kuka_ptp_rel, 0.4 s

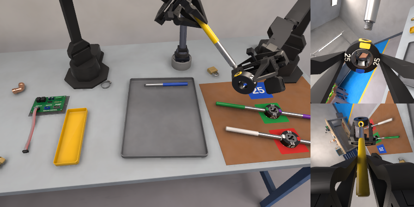R joints 50 7 65 30 59 -108, 333 -9 394, 13 82 -56, -38 -48 -79, 15. L joints 46 1 121 9 -32 126, 437 109 272, 76 -65 1, -45 -53 -72, 59. Camera 839 -132 647, -67 -1 -75, 2 100 -2

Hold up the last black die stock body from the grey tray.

R: PTP_REL {A1 -0.36, A2 0.56, A3 -0.01, A4 0.00, A5 -0.74, A6 -0.07}
R: GRIP(5.4)
L: PTP_REL {A1 0.41, A2 -0.01, A3 0.00, A4 0.52, A5 -0.59, A6 -0.40}
L: GRIP(49.4)
